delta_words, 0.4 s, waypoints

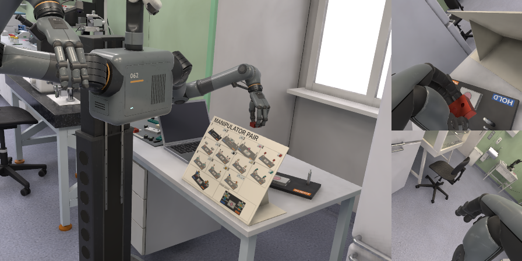R -277 183 890, 0 100 0, 63 0 -78, 96, tips 17 -13 122, 29 106 123, 6 107 125, -18 107 121. L 299 483 1657, 0 100 0, -42 0 91, 26, tips 17 -26 123, 26 -69 124, 6 -69 124, -14 -43 56. Base. Camera 715, 2 31 95, 100 -7 0

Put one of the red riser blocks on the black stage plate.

R right 0t500500500i500500500m500500500r500500500 L left 5 down 1 away 11 cw 24 close 16t503474491i499515496m500514495r500500500 B500500500
